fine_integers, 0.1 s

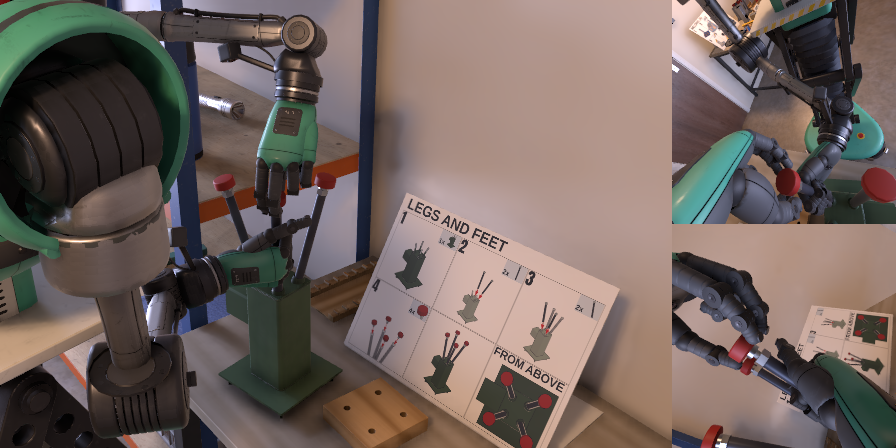R 466 15 320, 91 34 23, 37 -92 -9, 0, tips 64 97 78, 22 44 57, 5 45 54, -12 44 54, -29 42 62. L 410 -21 394, 14 17 -98, 84 50 21, 34, tips 16 -22 124, 24 -71 126, 6 -71 125, -10 -40 61, -21 -40 56. Base. Camera -284 -741 897, 66 58 -48, 66 -75 1
46577,1545,31951,-17432,-2345,-21609,0,6386,9738,7794,2243,4380,5697,496,4484,5383,-1207,4422,5420,-2856,4173,6229,40960,-2112,39381,15091,26891,3359,3385,1555,-2232,12442,2380,-7106,12558,612,-7128,12528,-1001,-4049,6109,-2144,-3980,5591,0,0,0

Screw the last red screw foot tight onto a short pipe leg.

46335,1749,31792,-17741,-2346,-21429,0,6466,9554,8001,2252,4539,5575,496,4622,5218,-1224,4589,5269,-2864,4210,6175,40795,-2037,39423,7362,29422,2889,3512,1455,-2137,12442,2379,-7206,12558,611,-7158,12564,-971,-4036,6221,-2157,-3999,5814,-1,1,0
